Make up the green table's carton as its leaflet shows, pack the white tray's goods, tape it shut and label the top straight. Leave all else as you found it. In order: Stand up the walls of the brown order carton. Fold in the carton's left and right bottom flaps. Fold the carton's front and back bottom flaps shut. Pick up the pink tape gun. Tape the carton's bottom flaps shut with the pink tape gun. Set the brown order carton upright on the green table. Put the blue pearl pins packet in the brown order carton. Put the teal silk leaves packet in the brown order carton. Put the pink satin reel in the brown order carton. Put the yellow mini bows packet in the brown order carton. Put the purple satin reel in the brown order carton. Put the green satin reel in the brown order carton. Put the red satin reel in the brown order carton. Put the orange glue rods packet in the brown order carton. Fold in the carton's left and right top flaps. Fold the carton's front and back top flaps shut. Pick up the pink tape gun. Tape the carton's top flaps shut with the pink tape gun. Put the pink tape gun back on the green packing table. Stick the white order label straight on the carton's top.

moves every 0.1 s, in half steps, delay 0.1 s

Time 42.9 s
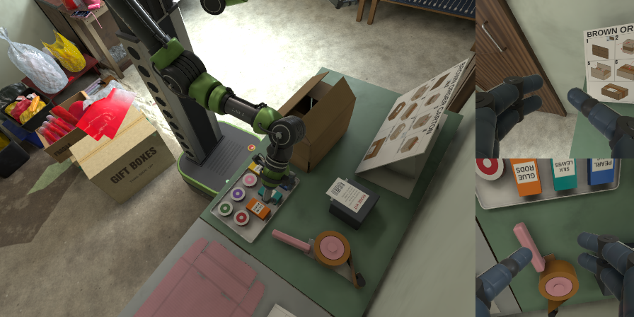C557 R500708346503600500565498576045t500469645i512530647m488530647e441640412 L577651493590539482465539415024t500522646i512480647m488480647e456657537

hold
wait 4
L499498502
hold
hold
B501497502
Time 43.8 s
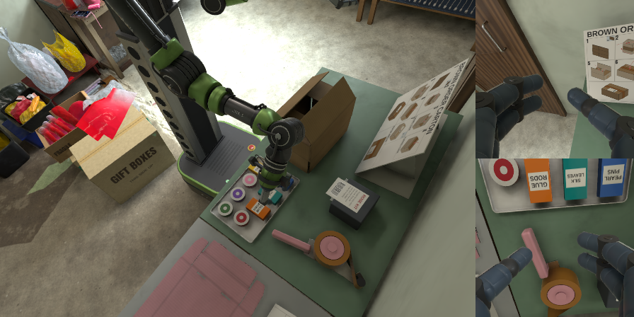C557 R499708346501600500563500577045t500469645i512530647m488530647e441640412 L577651493590539482465539415024t500522646i512480647m488480647e456657537

B504487507
B508474515
B512462522
B516452527
B518445531
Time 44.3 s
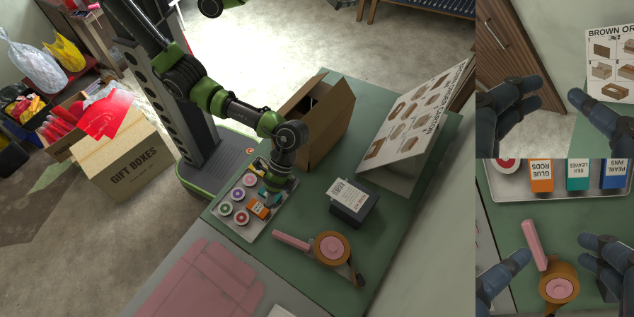C557 R503707339501600500559500580045t500469645i512530647m488530647e443640398 L574651490591539486470539413024t500522646i512480647m488480647e449657524

B519443533
B518444533
B517449530
B514457526
B510468519
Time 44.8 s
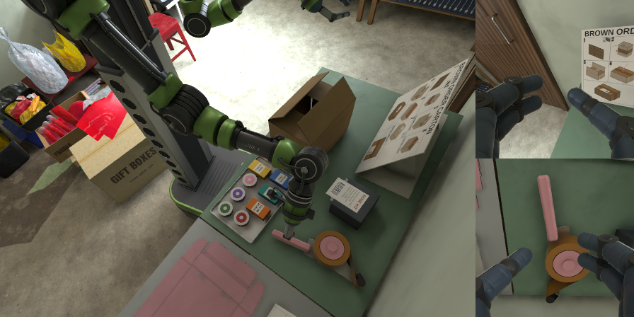C557 R514708319501600500550499587045t500469645i512530647m488530647e447640373 L566651477592539497480540410024t500522646i512480647m488480647e439657499

B506480512
hold
R498494508
hold
hold
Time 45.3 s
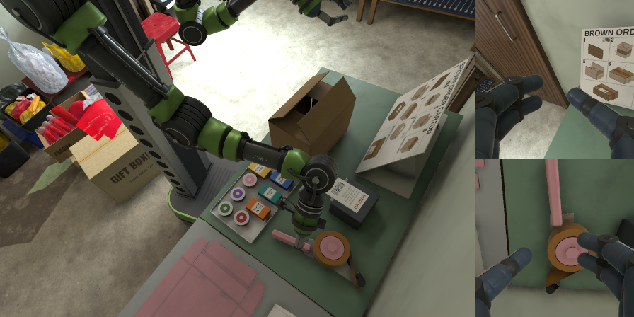C557 R517707316501600500547500588045t500469645i512530647m488530647e448640369 L565651476592539500483539410024t500522646i512480647m488480647e437657495

hold
hold
R497502497 L497500495
R498508501e502508499 L496508501e502510501
R497522503e502524499 L497524503e502526501
